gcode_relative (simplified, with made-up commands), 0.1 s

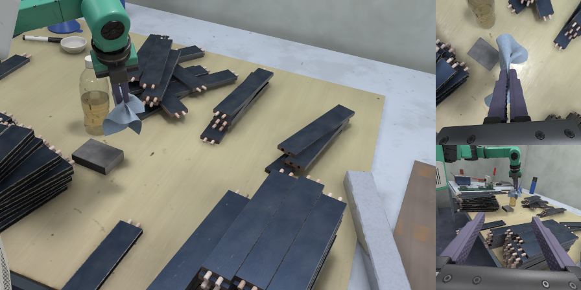R 410 -102 292, -16 98 -7, 99 17 4, 80. L 371 518 218, 16 34 -93, 99 -11 13, 3. Camera 183 -310 755, 36 70 -61, 91 -40 8

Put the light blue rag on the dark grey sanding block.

T2 G91 G1 X-8.2 Y11.9 Z-11.4 A-0.5 B0.2 C4.5 S5.7
